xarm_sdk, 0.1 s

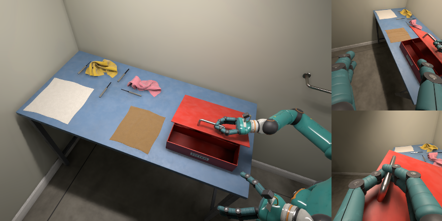R 623 -18 259, 81 56 -14, 55 -83 -12, 0, tips 0 -7 144, 12 -1 142, -12 4 145. L 436 265 382, 82 -1 -57, -1 -100 0, 126, tips 0 75 145, 12 -74 147, -12 -74 147. Base. Camera 528 583 1053, 33 -51 -79, -78 -62 7
right.set_servo_cartesian([622.7, -17.5, 258.8, -140.8, -79.4, -4.9])
right.set_gripper_position(0)
right.move_thumb(0.0, -7.2, 144.1)
right.move_index(11.5, -1.1, 142.4)
right.move_middle(-11.5, 4.1, 145.1)
left.set_servo_cartesian([435.8, 264.7, 381.6, 180.0, -55.2, -0.5])
left.set_gripper_position(850)
left.move_thumb(0.0, 75.1, 145.4)
left.move_index(11.5, -74.0, 146.6)
left.move_middle(-11.5, -74.0, 146.5)
base.move(0.0, 0.0, 0.0)

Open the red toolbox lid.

right.set_servo_cartesian([627.1, -37.8, 286.0, -119.6, -76.4, -26.1])
right.set_gripper_position(2)
right.move_thumb(0.0, 10.5, 134.3)
right.move_index(11.5, -7.2, 139.3)
right.move_middle(-11.5, -7.7, 139.1)
left.set_servo_cartesian([435.2, 263.8, 382.2, 180.0, -55.3, -0.5])
base.move(0.0, 0.1, 0.0)
